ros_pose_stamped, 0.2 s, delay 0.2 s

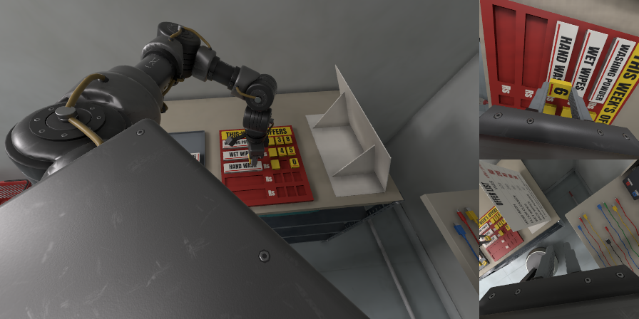R 624 -273 470, 23 18 -96, 47 -88 -6, 20. L 436 303 75, -1 0 -100, 66 76 0, 39. Base. Head 44 58. Camera 100 49 720, 38 37 -85, 70 -72 0
right_pose: {position: {x: 0.6237, y: -0.2734, z: 0.4703}, orientation: {x: -0.961, y: -0.234, z: -0.135, w: 0.063}}
right_gripper: {position: 0.0201}
left_pose: {position: {x: 0.4356, y: 0.3030, z: 0.0748}, orientation: {x: -0.350, y: -0.937, z: 0.000, w: 0.003}}
left_gripper: {position: 0.0388}
base: {forward: 0.0000, left: 0.0000, turn_left: 0.000}
head: {pan: 0.770, tilt: 1.007}

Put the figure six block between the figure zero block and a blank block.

right_pose: {position: {x: 0.6238, y: -0.2737, z: 0.4704}, orientation: {x: -0.961, y: -0.234, z: -0.135, w: 0.064}}
left_pose: {position: {x: 0.5080, y: 0.2308, z: 0.0694}, orientation: {x: -0.350, y: -0.937, z: 0.000, w: 0.001}}
left_gripper: {position: 0.0309}
base: {forward: 0.0001, left: 0.0001, turn_left: 0.000}
head: {pan: 0.767, tilt: 1.006}
